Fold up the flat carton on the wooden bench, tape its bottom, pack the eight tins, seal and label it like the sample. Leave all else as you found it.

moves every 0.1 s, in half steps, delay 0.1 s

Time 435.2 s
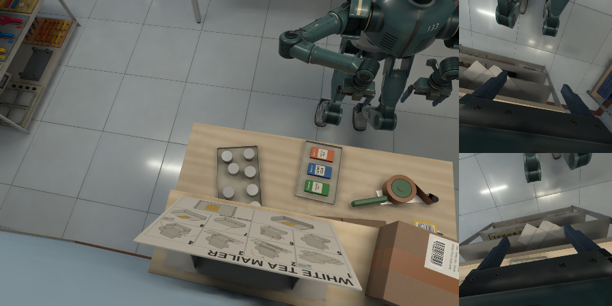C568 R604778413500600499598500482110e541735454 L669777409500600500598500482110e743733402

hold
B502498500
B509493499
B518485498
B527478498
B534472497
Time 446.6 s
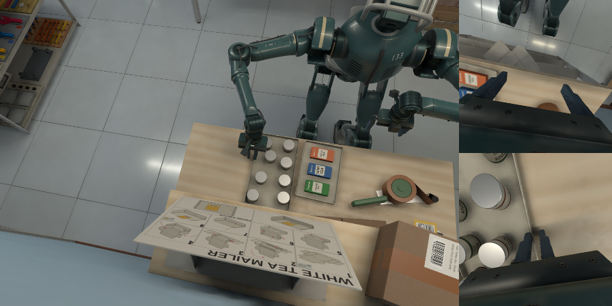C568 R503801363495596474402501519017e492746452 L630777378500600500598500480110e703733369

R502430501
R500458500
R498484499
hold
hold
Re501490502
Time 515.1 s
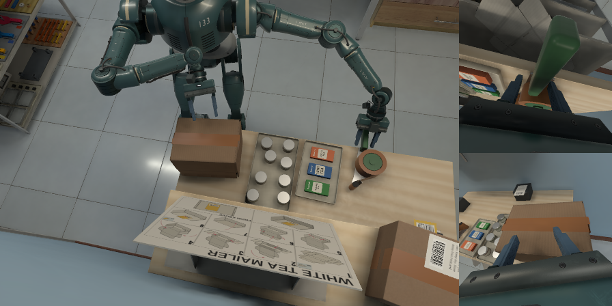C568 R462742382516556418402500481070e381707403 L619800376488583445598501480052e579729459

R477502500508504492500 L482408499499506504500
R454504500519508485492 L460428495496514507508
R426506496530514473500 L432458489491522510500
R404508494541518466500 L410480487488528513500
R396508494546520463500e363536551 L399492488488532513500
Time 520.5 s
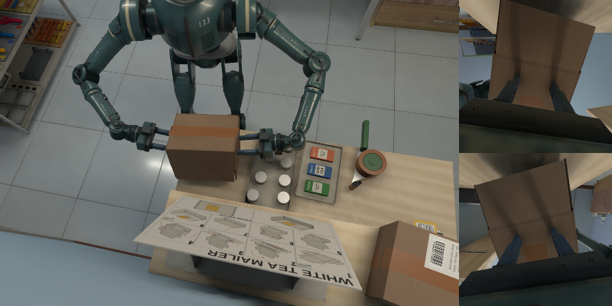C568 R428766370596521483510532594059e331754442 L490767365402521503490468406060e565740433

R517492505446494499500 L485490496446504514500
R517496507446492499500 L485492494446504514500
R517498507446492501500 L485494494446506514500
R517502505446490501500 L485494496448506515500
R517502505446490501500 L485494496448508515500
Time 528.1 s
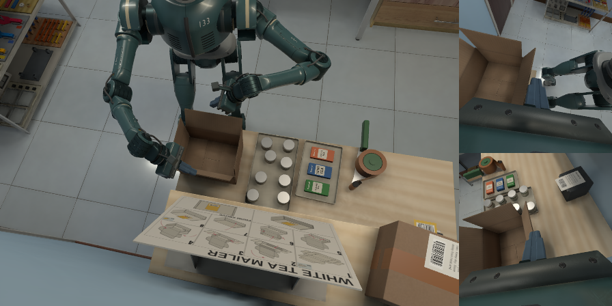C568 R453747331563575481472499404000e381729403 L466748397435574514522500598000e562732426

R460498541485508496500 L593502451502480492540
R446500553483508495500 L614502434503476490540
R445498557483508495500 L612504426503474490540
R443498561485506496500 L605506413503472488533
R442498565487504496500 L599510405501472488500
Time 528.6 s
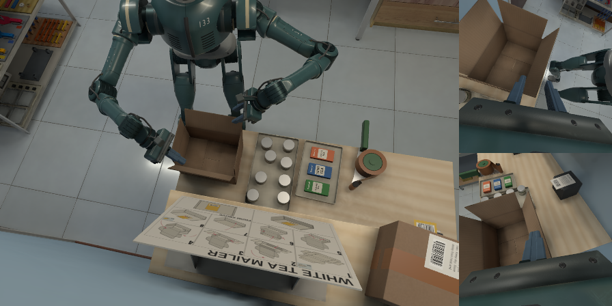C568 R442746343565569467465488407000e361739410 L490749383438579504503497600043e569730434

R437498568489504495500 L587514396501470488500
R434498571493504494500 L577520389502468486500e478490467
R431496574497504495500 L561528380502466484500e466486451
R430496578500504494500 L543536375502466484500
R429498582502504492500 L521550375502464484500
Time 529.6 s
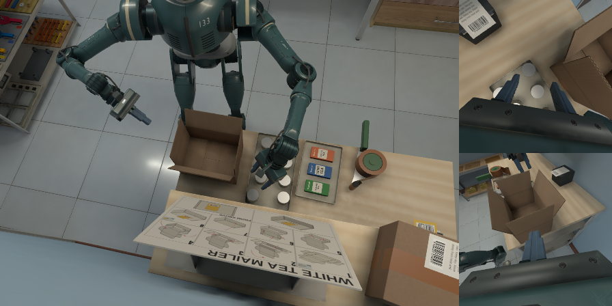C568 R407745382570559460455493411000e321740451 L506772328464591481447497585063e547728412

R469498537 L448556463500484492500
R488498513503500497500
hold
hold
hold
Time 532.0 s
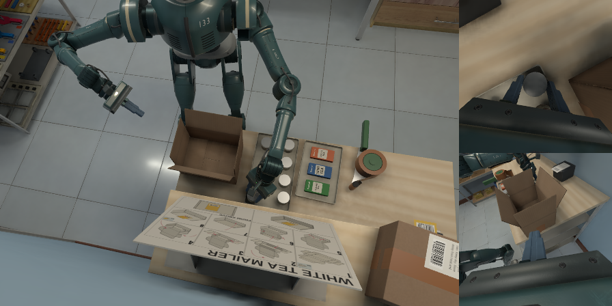C568 R402744388572558462453500412000e315732465 L503797323471593477439500579047e535738408

L495410503
L487394509500496500500
L479386515502492501500
L471380521502488501500
L464378523500486500500
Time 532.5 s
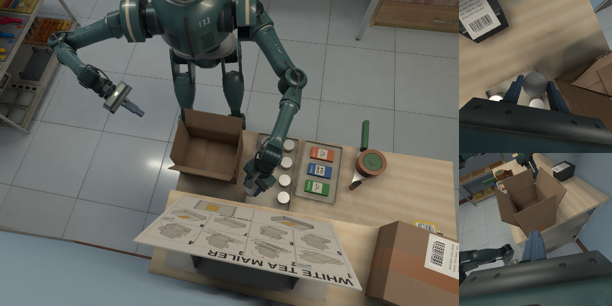C568 R402744388572558462453499412000e315732465 L500774324471593476437500577047e539728408

L459378526500486500500
L455380529500484500500
L447384533502482501500
L439394539502478501500
L425410545500474500500
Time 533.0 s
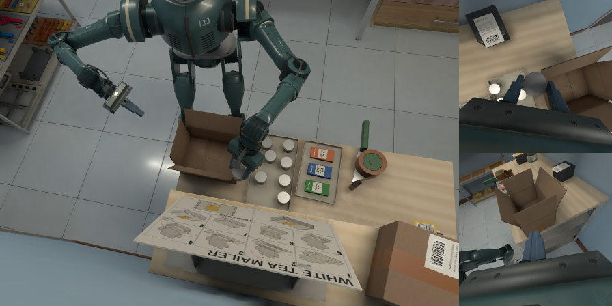C568 R402744388572558462453499412000e315732465 L489742330475593472426500567047e539715407

L415436553500470500500
L407484557502468501500
L407530557502466501500
L416572549502468499500
L428596542502474501500
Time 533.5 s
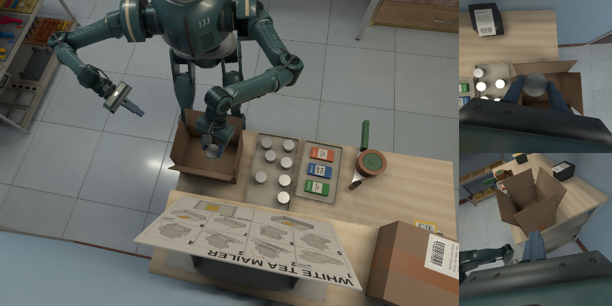C568 R402744388572558462453499412000e315732465 L468731344483593466411500545047e531708405

L442612536502478501500
L452618532500480500500
L457622527500482500500
L461616522500484500500
L477574514
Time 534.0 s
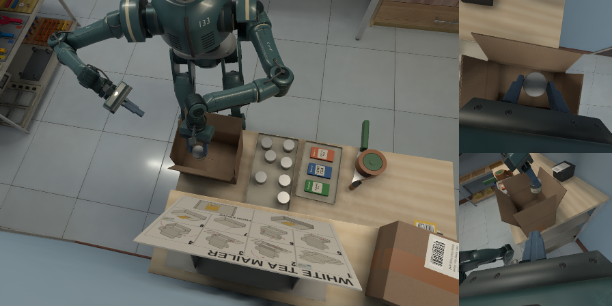C568 R402744388572558462453499412000e315732465 L452759353491593464404501527047e525720402

hold
L500498500499500502500
hold
R500502500 L499508498
L493546494
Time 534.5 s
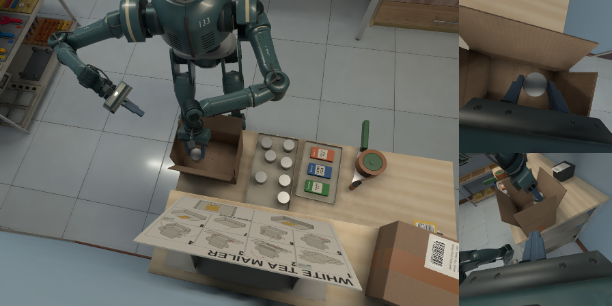C568 R402744388572558462453499412000e315732465 L449769355492593463403500523047e523724402

L486586492
L486602490
L490592491
L495576495
L497564497
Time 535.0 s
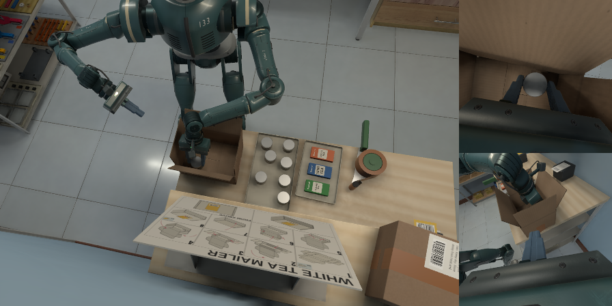C568 R402744388572558462453499412000e315732465 L447788353492593464403500523047e520734402

L499548498
L501532498500500500510
L502522501
hold
hold
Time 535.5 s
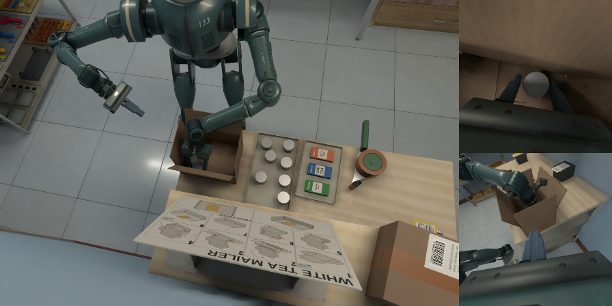C568 R402744388572558462453499412000e315732465 L446799353492593464403500523057e519739403

L499496502
L500484500
L502464501
L507432506
L513408514
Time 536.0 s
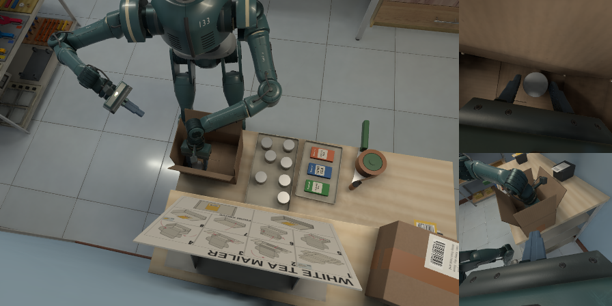C568 R402744388572558462453499412000e315732465 L446796353492593464403500523057e519738403

L523394515
L535392508500500500505
L555394490
L574398473
L590408461
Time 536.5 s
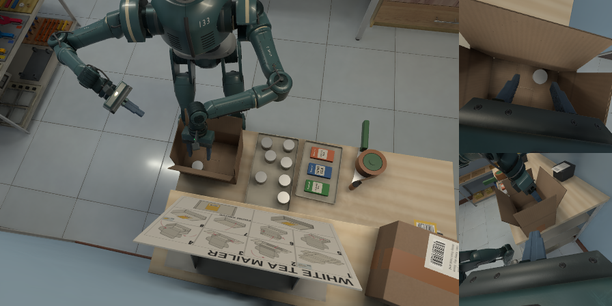C568 R402744388572558462453499412000e315732465 L454770354491593463403500523062e527726403

L598418455
L607434451
L615450447500502500500
L620474444
L622498443
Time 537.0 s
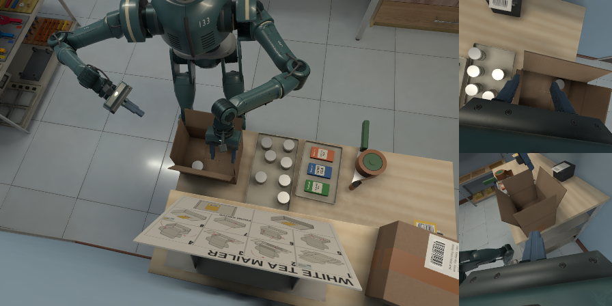C568 R402744388572558462453499412000e315732465 L480750342491593464403500523062e541717408

L618526444
L615546445
L606568449
L598582453498500501500
L589594458
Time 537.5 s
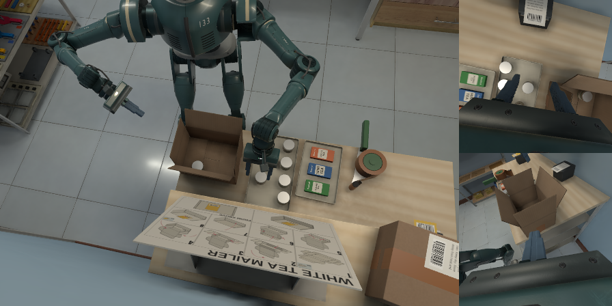C568 R402744388572558462453499412000e315731465 L510758329491593464403500524062e549721413

L582602461
L573608462
L563606468
L539570480
hold
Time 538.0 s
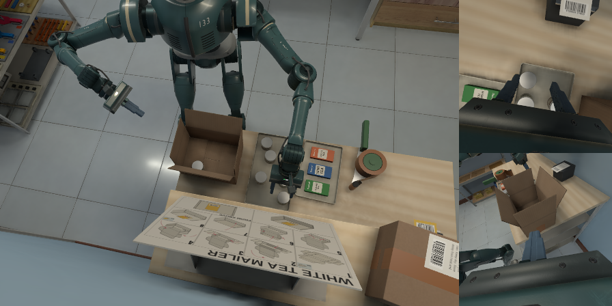C568 R402744388572558462453499412000e315731465 L531784319491593464403500524062e547731413

L499500498
hold
L500504500
L501528502500510500500
L503552505498518499500
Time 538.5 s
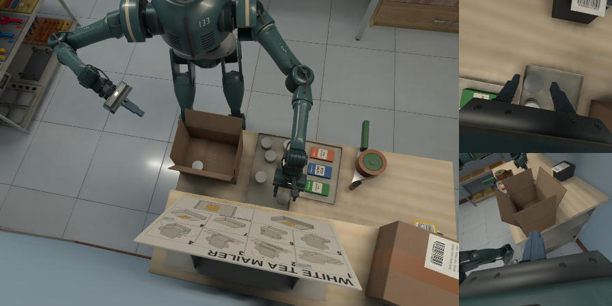C568 R402744388572558462453499412000e315732465 L533788318491593464403500524062e546732412

L501558504
L499546502500504500480
L498526499
L500512500
L500502500
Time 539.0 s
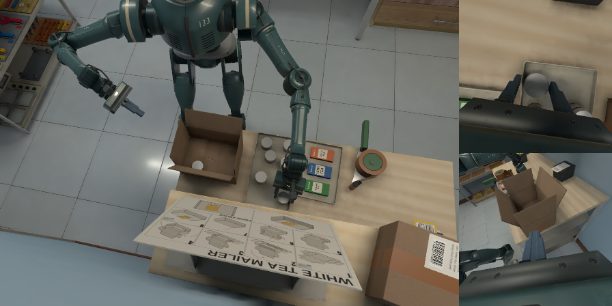C568 R402744388572558462453499412000e315732465 L533799319488593465405500532052e544737413

L502494501
L500464500
L500426500500500500492
L495402503
L492394508
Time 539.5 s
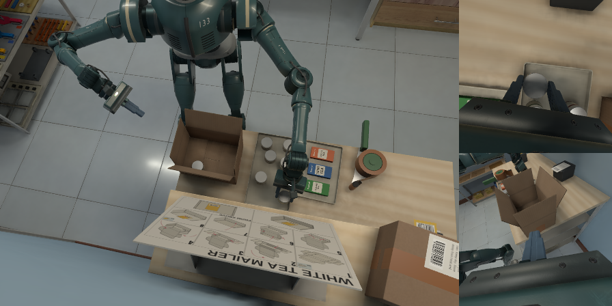C568 R402744388572558462453500412000e315732465 L533792319488593465405500532047e546735413

L480388513
L468382518500498500500
L449386525
L435394532502498501500
L420410540502498501500
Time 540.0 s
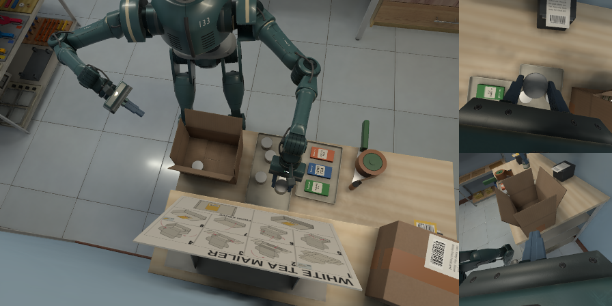C568 R402744388572558462453499412000e315732465 L527763322489593464405500531047e550723414

L406424546502496501500e496466499
L396444552e490472493
L389460554500498500500e484480489
L387482555501498498500e477488485
L384498557502496501500
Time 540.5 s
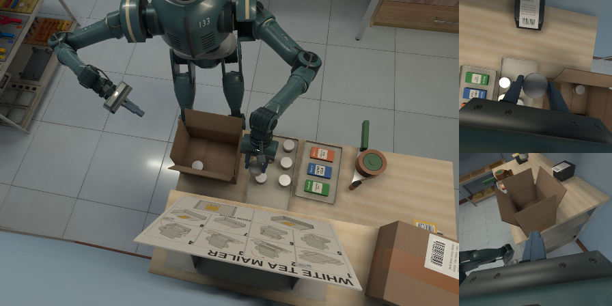C568 R402744388572558462453500412000e315732465 L502745334490593464404500528047e549715413

L387522555502496501500
L390536552502496501500
L399560549
L411580544500496500500
L431600532500496500500
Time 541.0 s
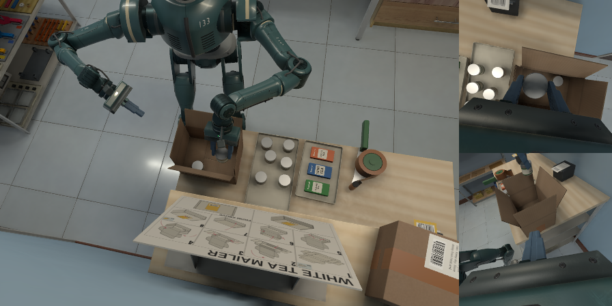C568 R402744388572558462453499412000e315732465 L474751348491593464403500525047e539717407

L450606523
L476572512
L493528504
hold
L500498500500498500500
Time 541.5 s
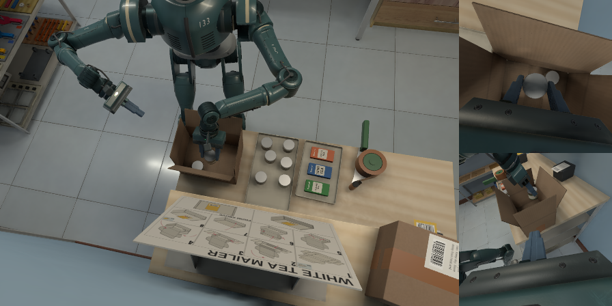C568 R402744388572558462453499412000e315732465 L462770353492593464403500523047e534726405

hold
hold
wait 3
L502498501
hold
hold
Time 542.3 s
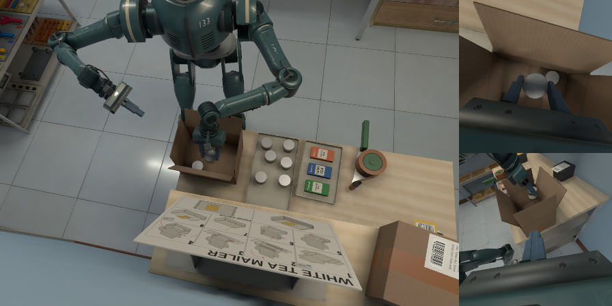C568 R402744388572558462453499412000e315732465 L463770353492593463403500522047e534726405

hold
L501544488
L501586475
L500602477
L500584485
L500570492
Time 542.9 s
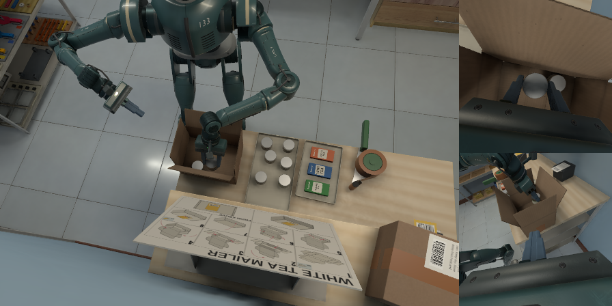C568 R402744388572558462453500412000e315732465 L463784350492593464403501523047e533732406

L499560496
L490540499
L482524505
L471508506
L464504509
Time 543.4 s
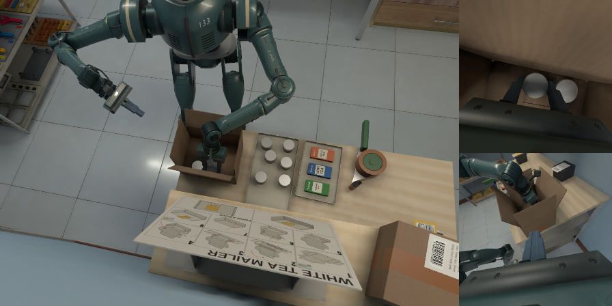C568 R402744388572558462453499412000e315732465 L461797349492593464403500523047e530738406

L462500508
L467502507
L480504505
L493504502500500500510
L499500502
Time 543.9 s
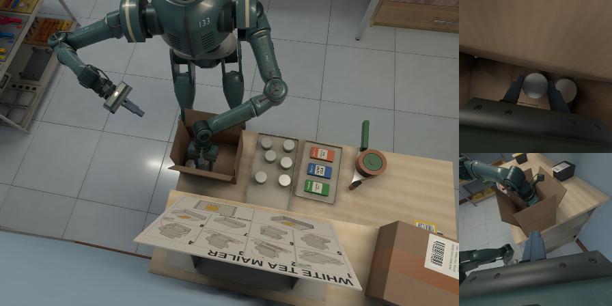C568 R402744388572558462453499412000e315732465 L453798351492593463403500523047e524739404

L500490500
L501456504
L506424510
L508402515
L511392520500500500505e518440495
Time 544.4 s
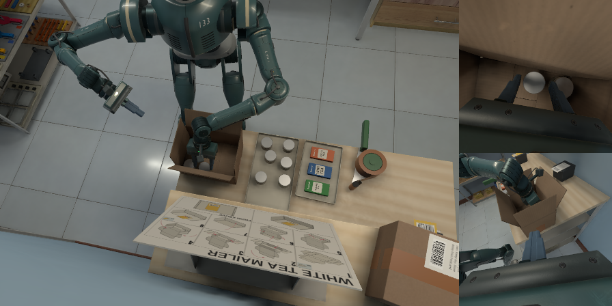C568 R402744388572558462453500412000e315732465 L453790352492593463403500523057e525736404

L515382514e518436497
L517376507502498501500
L528376497502496501500
L538376492500496500500
L553380488500496500500
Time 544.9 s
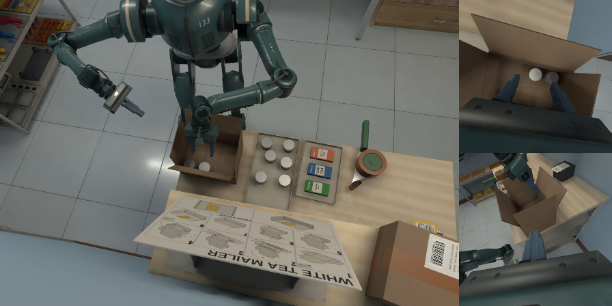C568 R402744388572558462453499412000e315732465 L457759354492593463402500521062e530721403

L569392482501496498500
L590414475500496500500
L608442472500494500500
L619484469500494500500
L617522466500494500500
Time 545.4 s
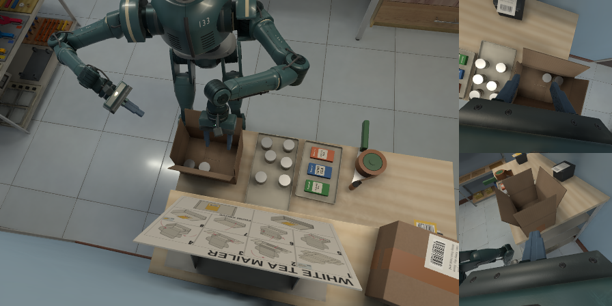C568 R402744388572558462453499412000e315732465 L477735349493593463401500517062e539710408

L606560470500494500500
L592586474500494500500
L574608479500496500500
L559618483500496500500
L543624487
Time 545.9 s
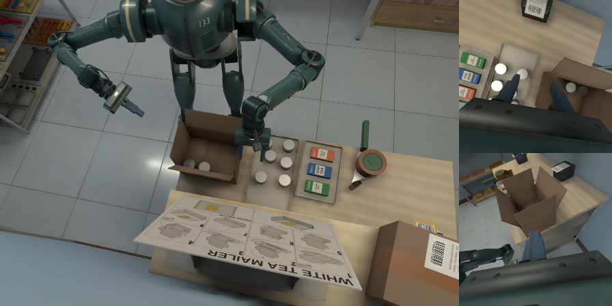C568 R402744388572558462453499412000e315732465 L504750342495593463401500512062e553719417

L534628491498496499500
L525632492
L518622495500496500500e503540511
L509578496
R500500500 L502528499
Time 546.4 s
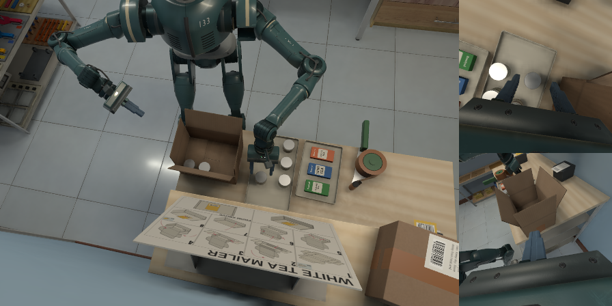C568 R402744388572558462453499412000e315731465 L512783340497593463401500510062e557732421

hold
hold
L500500500
L500504500
L499528504
L498552508
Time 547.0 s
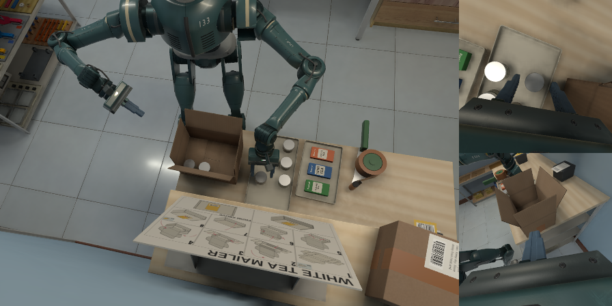C568 R402744388572558462453499412000e315731465 L512787340497593463400500509062e557733421

L498558506
L499546502500500500480
L498526499
L498512499
L500502500
